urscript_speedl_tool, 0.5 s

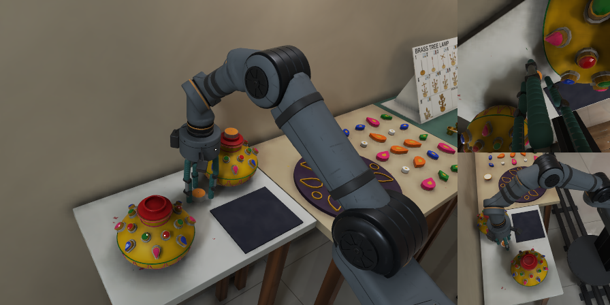R -36 641 690, 0 100 0, 65 0 76, 54. Base. Camera 1426, 4 59 81, 100 -7 0

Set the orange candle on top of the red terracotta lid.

speedl(in_tool([0.000, 0.000, 0.000, 0.00, 0.00, 0.00]), a=5)
rq_move(188)
set_base([0.000, 0.000, 0.000])
